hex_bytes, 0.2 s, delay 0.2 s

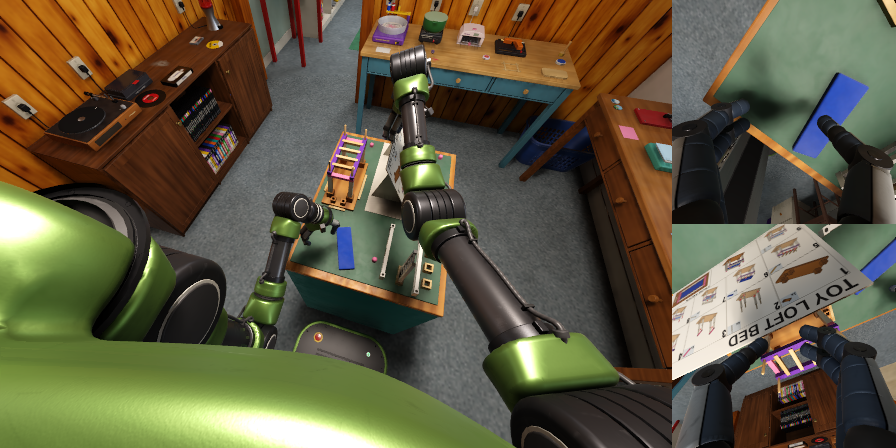R 190 521 631, -9 100 0, -62 -5 -78, 34, tips 0 -26 146, 12 25 147, -12 25 147. L -54 734 366, -2 100 1, 94 2 35, 75, tips 0 47 146, 12 -45 147, -12 -46 147. Base. Camera 835, 0 87 49, 100 0 0

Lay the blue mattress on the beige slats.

9C76978377FE82D88DB9E8008008008008008008008008007BD91688880C7F78F5666800800800800800800800800800800800800
